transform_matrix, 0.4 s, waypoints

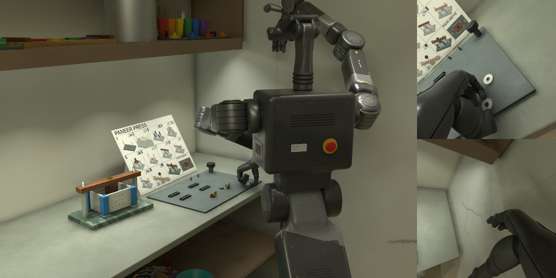R 566 -116 1407, 0 0 -100, 100 0 0, 96, tips 15 -12 123, 21 106 124, 4 106 125, -13 107 122, -28 104 102. L 485 40 824, 0 0 -100, -72 -69 0, 10, tips 17 -28 106, 18 -63 107, 6 -43 70, -10 -40 62, -21 -40 56. Base. Camera -1399 559 1515, 96 -18 -24, -18 -98 -1
right matrix: -0.002 1.000 -0.001 0.566 1.000 0.002 0.002 -0.116 0.002 -0.001 -1.000 1.407; gripper: 0.096; thumb: 0.015 -0.012 0.123; index: 0.021 0.106 0.124; middle: 0.004 0.106 0.125; ring: -0.013 0.107 0.122; little: -0.028 0.104 0.102
left matrix: 0.694 -0.720 0.001 0.485 -0.720 -0.694 0.004 0.040 -0.002 -0.004 -1.000 0.824; gripper: 0.010; thumb: 0.017 -0.028 0.106; index: 0.018 -0.063 0.107; middle: 0.006 -0.043 0.070; ring: -0.010 -0.040 0.062; little: -0.021 -0.040 0.056
base: 0.000 0.000 0.000

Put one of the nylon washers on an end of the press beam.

right matrix: -0.002 1.000 -0.001 0.566 1.000 0.002 0.001 -0.116 0.001 -0.001 -1.000 1.407
left matrix: 0.694 -0.720 0.000 0.483 -0.720 -0.694 0.005 0.045 -0.003 -0.004 -1.000 0.836; gripper: 0.006; thumb: 0.018 -0.030 0.105; index: 0.018 -0.059 0.106; middle: 0.006 -0.043 0.066; ring: -0.010 -0.041 0.058; little: -0.021 -0.040 0.054
